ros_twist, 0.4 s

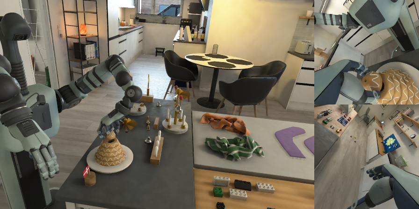R 532 -179 245, 0 0 -100, 100 0 0, 81, tips 13 -10 103, 18 89 104, 3 90 105, -11 90 102. L 428 148 127, -1 0 -100, 49 87 -1, 41, tips 12 -12 104, 20 -66 105, 5 -65 105, -8 -36 47. Base. Camera 990 -383 616, -49 77 -41, 83 56 6

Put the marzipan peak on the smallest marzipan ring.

right_twist: {linear: {x: -0.001, y: 0.000, z: 0.000}, angular: {x: 0.00, y: 0.00, z: 0.00}}
right_gripper: {position: 0.081}
right_thumb: {thumb_x: 0.000, thumb_y: 0.000, thumb_z: 0.000}
right_index: {index_x: 0.000, index_y: 0.000, index_z: 0.000}
right_middle: {middle_x: 0.000, middle_y: 0.000, middle_z: 0.000}
right_ring: {ring_x: 0.000, ring_y: 0.000, ring_z: 0.000}
left_twist: {linear: {x: 0.000, y: -0.001, z: -0.015}, angular: {x: 0.00, y: 0.00, z: 0.00}}
left_gripper: {position: 0.026}
left_thumb: {thumb_x: 0.000, thumb_y: 0.000, thumb_z: 0.000}
left_index: {index_x: 0.000, index_y: 0.000, index_z: 0.000}
left_middle: {middle_x: 0.000, middle_y: 0.000, middle_z: 0.000}
left_ring: {ring_x: 0.000, ring_y: 0.000, ring_z: 0.000}
cmd_vel: {linear: {x: 0.000, y: 0.000}, angular: {z: 0.000}}
